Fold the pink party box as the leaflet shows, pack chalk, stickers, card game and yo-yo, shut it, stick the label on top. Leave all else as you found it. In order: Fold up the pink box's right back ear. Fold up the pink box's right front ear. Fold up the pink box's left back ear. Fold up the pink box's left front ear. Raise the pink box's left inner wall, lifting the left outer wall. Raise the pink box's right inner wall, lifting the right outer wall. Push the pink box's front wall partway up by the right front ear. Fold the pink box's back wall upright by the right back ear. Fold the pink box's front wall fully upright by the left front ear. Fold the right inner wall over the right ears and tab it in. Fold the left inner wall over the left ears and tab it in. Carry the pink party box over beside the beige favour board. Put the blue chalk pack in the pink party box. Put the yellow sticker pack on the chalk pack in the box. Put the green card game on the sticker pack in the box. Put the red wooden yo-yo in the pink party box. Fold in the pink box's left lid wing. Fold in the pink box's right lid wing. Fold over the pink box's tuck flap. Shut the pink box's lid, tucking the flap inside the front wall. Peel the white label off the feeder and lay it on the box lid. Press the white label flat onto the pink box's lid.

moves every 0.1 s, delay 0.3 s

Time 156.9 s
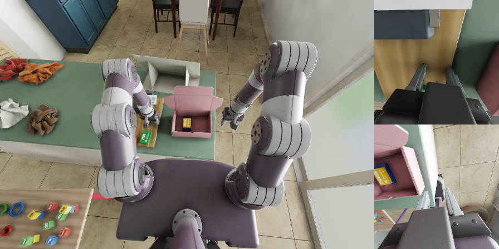C562 R555679343493600500600507495040e555557318 L444708360500600500599500484049e446583339 E503562

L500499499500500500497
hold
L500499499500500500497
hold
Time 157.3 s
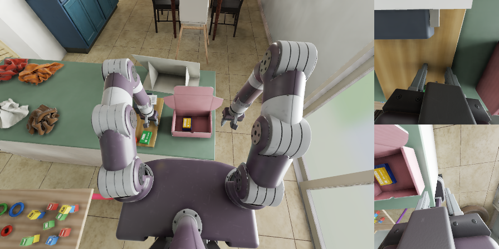C562 R555679343493600500600507495040e555557318 L444708360500600500599500484043e446583339 E503562

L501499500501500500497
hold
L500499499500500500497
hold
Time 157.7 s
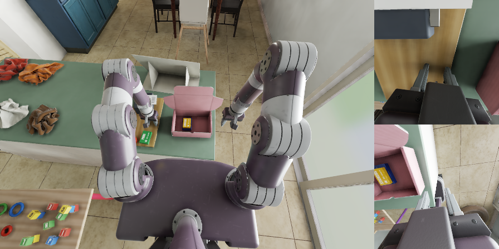C562 R555679343493600500600507495040e555557318 L444708360500600500599500484037e446583339 E503562

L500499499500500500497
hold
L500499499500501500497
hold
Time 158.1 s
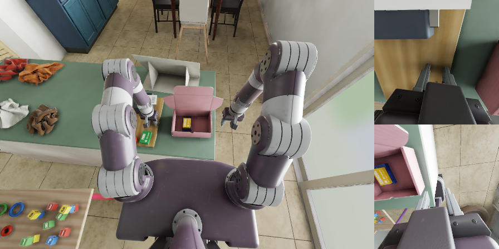C562 R555679343493600500600507495040e555557318 L444708360500600500599500484031e447583339 E503562

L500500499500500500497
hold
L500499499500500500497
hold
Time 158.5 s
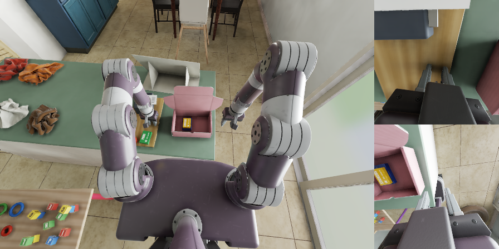C562 R555679343493600500600507495040e555557318 L444708360500600500599500483025e447583339 E503562

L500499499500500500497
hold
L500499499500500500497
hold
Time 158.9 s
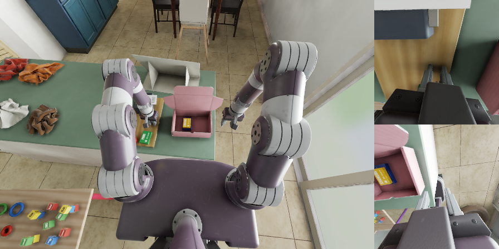C562 R555679343493600500600507495040e555557318 L444708360500600500599500483019e447583339 E503562

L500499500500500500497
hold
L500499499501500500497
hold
